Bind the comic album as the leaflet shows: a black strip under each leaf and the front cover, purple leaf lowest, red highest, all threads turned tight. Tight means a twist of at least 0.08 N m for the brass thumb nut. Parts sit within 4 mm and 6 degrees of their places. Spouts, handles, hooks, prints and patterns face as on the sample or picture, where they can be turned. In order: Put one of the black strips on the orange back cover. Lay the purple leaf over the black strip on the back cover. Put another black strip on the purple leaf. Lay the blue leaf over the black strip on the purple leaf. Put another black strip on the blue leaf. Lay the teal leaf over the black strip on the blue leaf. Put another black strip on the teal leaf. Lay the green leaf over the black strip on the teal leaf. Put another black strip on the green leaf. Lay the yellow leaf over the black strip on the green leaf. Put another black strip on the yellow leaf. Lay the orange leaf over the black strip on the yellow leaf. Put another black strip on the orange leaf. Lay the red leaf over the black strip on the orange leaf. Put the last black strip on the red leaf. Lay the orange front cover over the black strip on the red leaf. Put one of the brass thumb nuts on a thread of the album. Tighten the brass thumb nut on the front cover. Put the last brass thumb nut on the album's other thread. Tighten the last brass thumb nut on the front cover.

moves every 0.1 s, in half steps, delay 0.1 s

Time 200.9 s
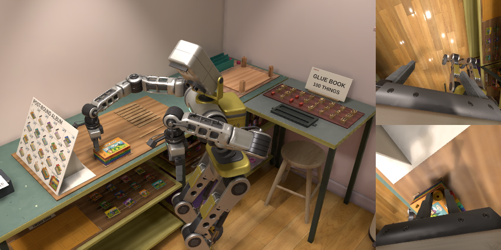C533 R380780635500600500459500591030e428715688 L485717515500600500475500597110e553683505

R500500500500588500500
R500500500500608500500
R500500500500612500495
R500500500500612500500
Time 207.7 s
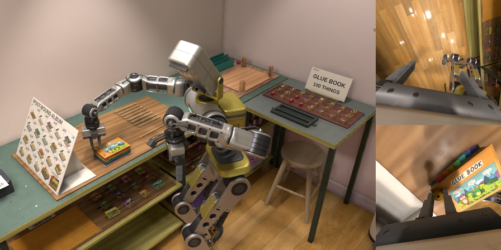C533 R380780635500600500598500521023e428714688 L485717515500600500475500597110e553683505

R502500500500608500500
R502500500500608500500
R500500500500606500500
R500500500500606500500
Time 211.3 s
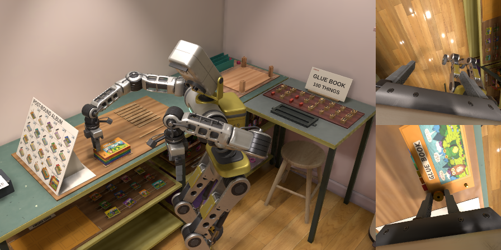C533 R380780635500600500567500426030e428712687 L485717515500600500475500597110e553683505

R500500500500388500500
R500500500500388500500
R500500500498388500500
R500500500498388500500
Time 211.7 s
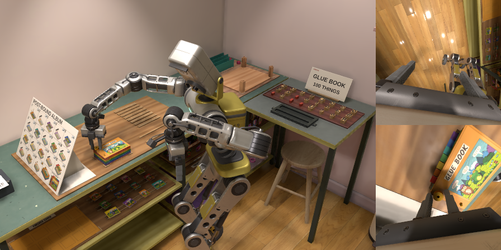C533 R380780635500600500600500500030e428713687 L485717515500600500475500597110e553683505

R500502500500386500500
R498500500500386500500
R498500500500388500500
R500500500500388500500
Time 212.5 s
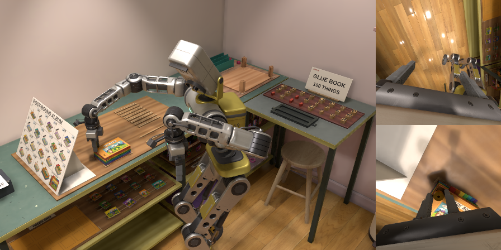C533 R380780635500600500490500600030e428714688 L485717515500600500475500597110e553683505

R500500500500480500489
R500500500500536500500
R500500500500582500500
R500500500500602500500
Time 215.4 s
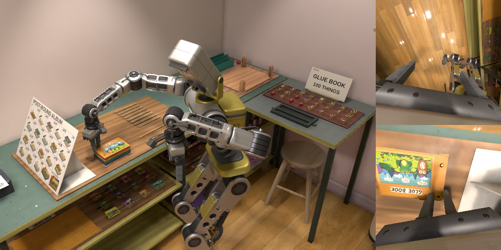C533 R380780635500600500447500415023e428710687 L485717515500600500475500597110e553683504

R500500500500600500500
R500500500500602500500
R500502500500594500500
R500500500500558500500
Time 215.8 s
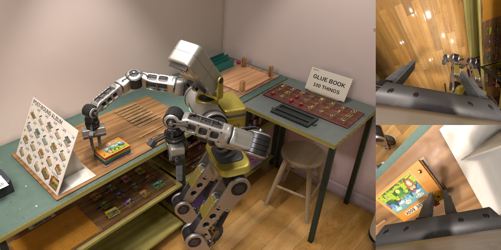C533 R380780635500600500404500473023e428708686 L485717515500600500475500597110e553683505

R500500500500522500500
hold
hold
R500500500500454500510
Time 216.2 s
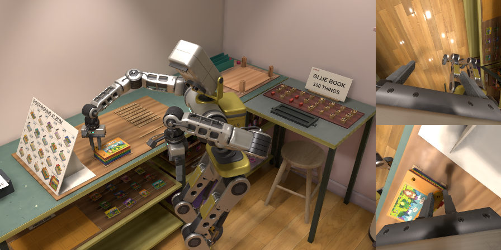C533 R380780635500600500400500499023e428708686 L485717515500600500475500597110e553683505

R500500500500408500507
R500500500500392500500
R500500500500390500500
R500500500500390500500
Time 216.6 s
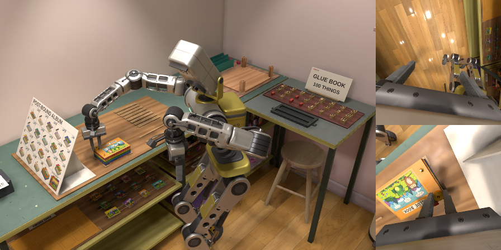C533 R380780635500600500414500449023e428709687 L485717515500600500475500597110e553683505

R500502500500390500500
R500500500500390500500
R500500500500390500500
R500500502500390500500e500498500
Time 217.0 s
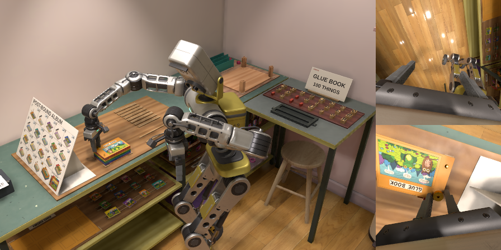C533 R380780635500600500479500402030e428711687 L485717515500600500475500597110e553683505

R500500500500390500500
R500500498498390500500
R502502500498390500500
R500500502500392500500
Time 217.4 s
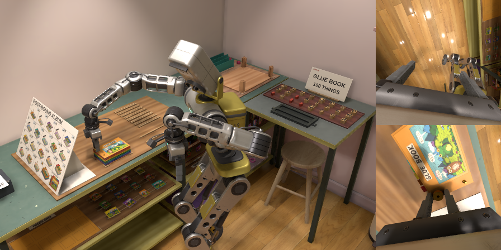C533 R380780635500600500557500418030e428712687 L485717515500600500475500597110e553683504

R500500500500392502500
R500500498500390500500
R500500500500390500500
R500500500500390500500
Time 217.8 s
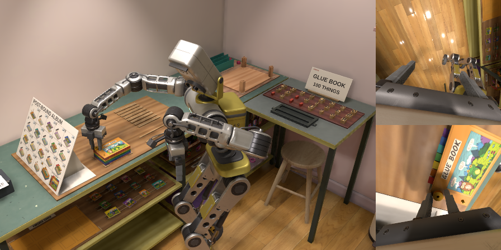C533 R380780635500600500599500485030e428713688 L485717515500600500475500597110e553683504

R500500500500390500500
R498500500500390500500
R498500502500390500500e500500500
R500500500500390500500
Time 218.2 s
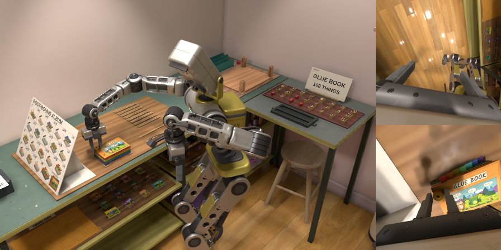C533 R380781635500600500579500562030e428714688 L485717515500600500475500597110e553683504

R500500500500390500500
R500500500500390500500
R500500500500392500500
R502500500500390500500
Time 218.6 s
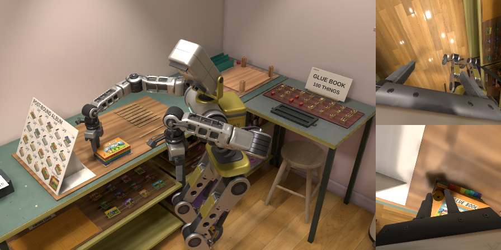C533 R380780635500600500509500600030e428715688 L485717515500600500475500597110e553682504

R500500500500398500500
R500500500500434500500
R500500500500480500487
R500500500500536500500
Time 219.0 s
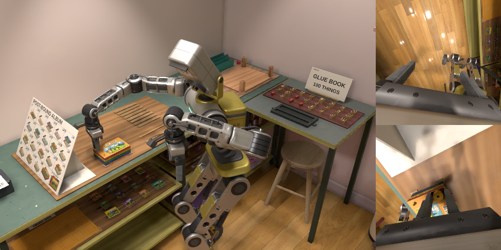C533 R380780635500600500444500583030e428716688 L485717515500600500475500597110e553682504

R500500500500582500500e500490496
R500500500500602500500
R500500500500606500500
R500500500500606500492
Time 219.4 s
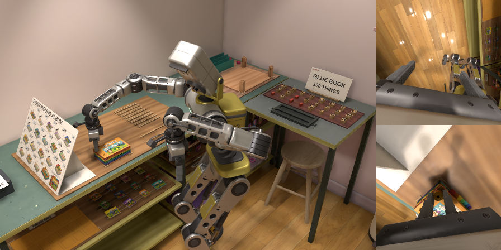C533 R380780635500600500488500599023e428714688 L485717515500600500475500597110e553683505

R500500500500606500500
R500500500500606500500
R500500500500598500500
R500500500500562500500
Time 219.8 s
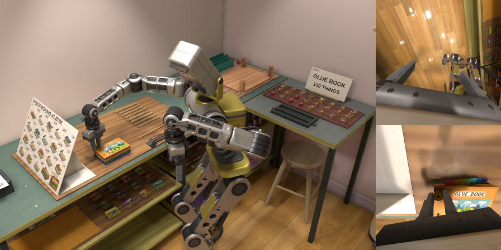C533 R380781635500600500562500578023e428714688 L485717515500600500475500597110e553683505

R500500500500524500500
hold
hold
R500500500500542500500
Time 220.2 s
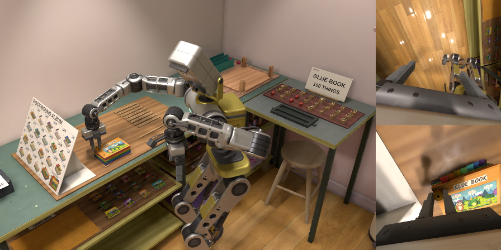C533 R380781635500600500582500558023e428714688 L485717515500600500475500597110e553683505

R500500500500586500500
R500500500500604500500
R500500500500606500500e500490498
R502500500500606500500
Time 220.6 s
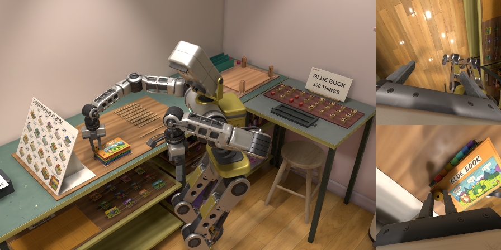C533 R380781635500600500599500511023e428714688 L485717515500600500475500597110e553683505

R502500500500606500500
R502500502500606498500
R500500502500598500500
R500500502500562500500
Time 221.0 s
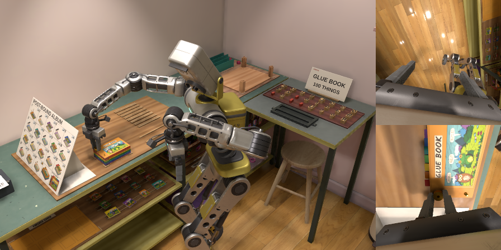C533 R380781635500600500578500438023e428712687 L485717515500600500475500597110e553683505

hold
hold
R502500500
R502500500500508500500
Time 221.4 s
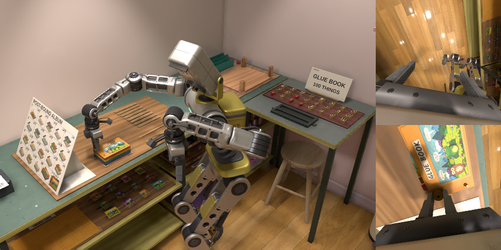C533 R380781635500600500558500419023e428712687 L485717515500600500475500597110e553683505

R502500500500544500500
R500500502500582500500
R500500502500602500500e500492498
R500500500500606500500
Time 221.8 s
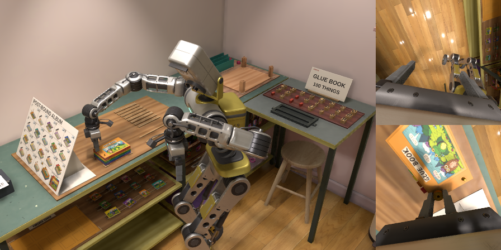C533 R380781635500600500531500405023e428712687 L485717515500600500475500597110e553683505

R502500500500606500500
R502500500500606500500
R500500500500606500500
R500500500500598500500e500488496
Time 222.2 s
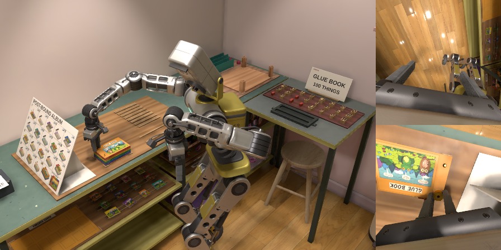C533 R380781635500600500454500411023e428711687 L485717515500600500475500597110e553683505

R500500500500562500500
R500500500500524500500
hold
hold
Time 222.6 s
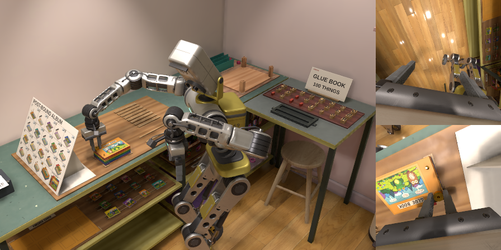C533 R380781635500600500419500441023e428709686 L485717515500600500475500597110e553683505

R500500500500538500500
R500500500500576500500
R500500500500590500500
R500500500500584498500
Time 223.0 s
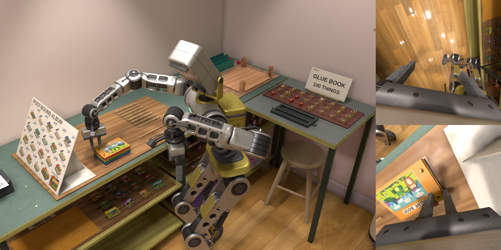C533 R380781635499600500406499465024e428709686 L485717515500600500475500597110e553683505

R502500500500554498500
R502500500500520500500
hold
hold
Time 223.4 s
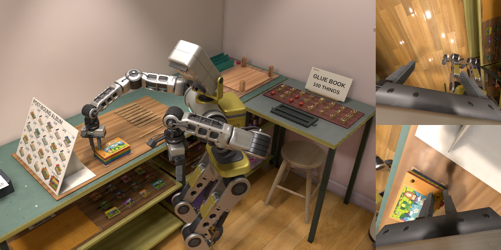C533 R380781635500600500400500505023e428708686 L485717515500600500475500597110e553683505

R500500500500500500511
hold
hold
R500500500
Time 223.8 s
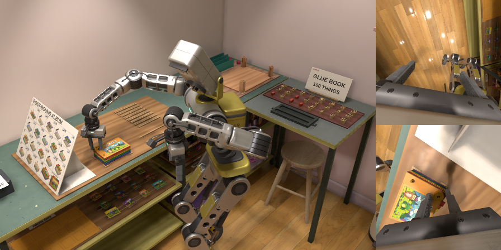C533 R380781635500600500400500505034e428708686 L485717515500600500475500597110e553683505

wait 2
R500484500
R502470500
R506464505
R515470510498498500500
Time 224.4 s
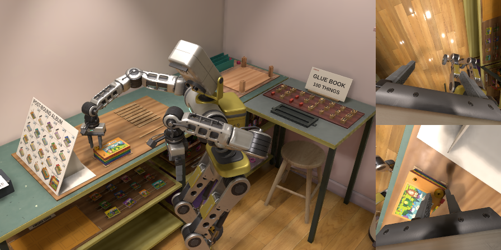C533 R381777635500600500400500505034e428707687 L485717515500600500475500597110e553683505

R534484520494494497500
R553498532492490497500
R571504546490486497500
R586504554486484496500
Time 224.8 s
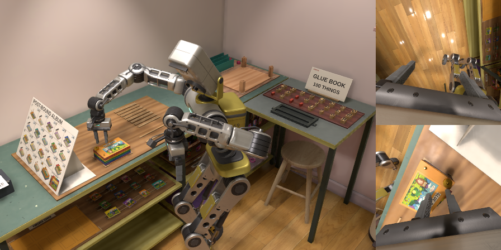C533 R389774640501600496400501499034e431704696 L485717515500600500475500597110e553683505

R594504557486484496500
R596504559486484496500e561504596
R596506559487482494500
R596506559487482494500
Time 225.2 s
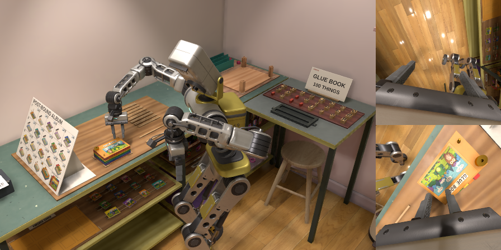C533 R409775653504599486401502487034e442705718 L485717515500600500475500597110e553683505

R596508559487482494500
R596510559487482494500
R596512561487482494500
R596514561487484494500
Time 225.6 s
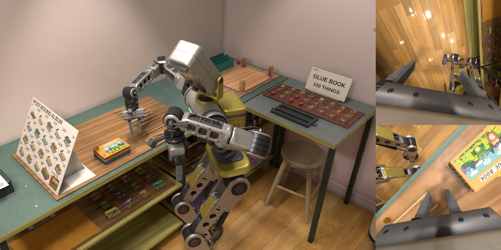C533 R430776666510597476404503474034e461711736 L485717515500600500475500597110e553683505

R596516559487484494500
R596516559489482495500
R596518559489482495500e637542520
R594522559487482494500e640544504
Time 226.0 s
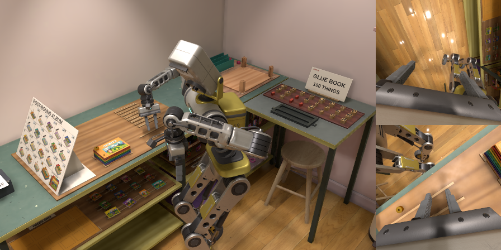C533 R451780679516594469408503461034e488720747 L485717515500600500475500597110e553683505

R594524559486482496500e642534488
R594524559489484495500e635520477
R588524554489484495500e616508469
R577522549489486495500e596496469
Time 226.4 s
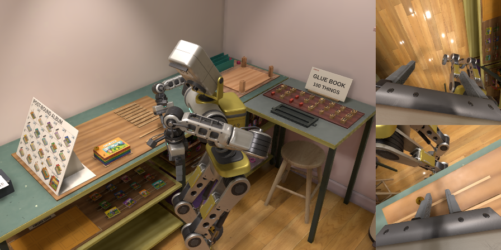C533 R471785691524589462413501450034e519727746 L485717515500600500475500597110e553683504

R558516539492490497500e564492473
R537510524496492498500
R517504510
hold
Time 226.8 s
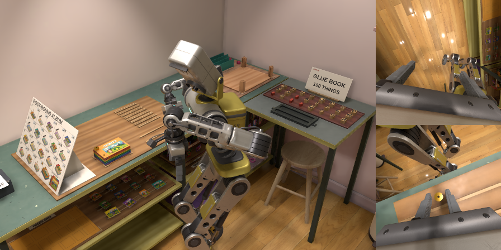C533 R482788698528587459417500444034e534726740 L485717515500600500475500597110e553683505

R500500502500500500500
hold
R500500500
R500502500
R498510500
